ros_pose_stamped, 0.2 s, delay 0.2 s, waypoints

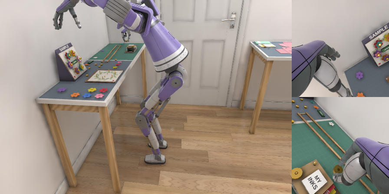R 339 -545 902, -4 9 -100, 89 45 0, 9, tips 16 29 124, 15 63 126, 7 45 62, -10 42 56. L 399 325 1180, 0 0 -100, -100 0 0, 96, tips 15 12 123, 21 -106 124, 4 -106 125, -13 -107 122. Base. Camera -210 1368 1346, 17 -86 -48, -98 -17 -5
right_pose: {position: {x: 0.3391, y: -0.5450, z: 0.9015}, orientation: {x: -0.525, y: -0.850, z: -0.028, w: 0.040}}
right_gripper: {position: 0.0094}
right_thumb: {thumb_x: 0.0158, thumb_y: 0.0295, thumb_z: 0.1242}
right_index: {index_x: 0.0155, index_y: 0.0627, index_z: 0.1257}
right_middle: {middle_x: 0.0066, middle_y: 0.0451, middle_z: 0.0623}
right_ring: {ring_x: -0.0101, ring_y: 0.0425, ring_z: 0.0559}
left_pose: {position: {x: 0.3986, y: 0.3252, z: 1.1797}, orientation: {x: 0.707, y: -0.707, z: -0.001, w: 0.000}}
left_gripper: {position: 0.0960}
left_thumb: {thumb_x: 0.0150, thumb_y: 0.0120, thumb_z: 0.1231}
left_index: {index_x: 0.0211, index_y: -0.1057, index_z: 0.1242}
left_middle: {middle_x: 0.0040, middle_y: -0.1062, middle_z: 0.1253}
left_ring: {ring_x: -0.0125, ring_y: -0.1069, ring_z: 0.1215}
base: {forward: 0.0000, left: 0.0000, turn_left: 0.000}

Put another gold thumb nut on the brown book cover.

right_pose: {position: {x: 0.3280, y: -0.5086, z: 0.8946}, orientation: {x: -0.470, y: -0.881, z: -0.026, w: 0.047}}
right_gripper: {position: 0.0000}
right_thumb: {thumb_x: 0.0171, thumb_y: 0.0411, thumb_z: 0.1212}
right_index: {index_x: 0.0175, index_y: 0.0516, index_z: 0.1225}
right_middle: {middle_x: 0.0066, middle_y: 0.0452, middle_z: 0.0622}
right_ring: {ring_x: -0.0100, ring_y: 0.0420, ring_z: 0.0562}
left_pose: {position: {x: 0.3980, y: 0.3248, z: 1.1789}, orientation: {x: 0.707, y: -0.707, z: 0.000, w: 0.000}}
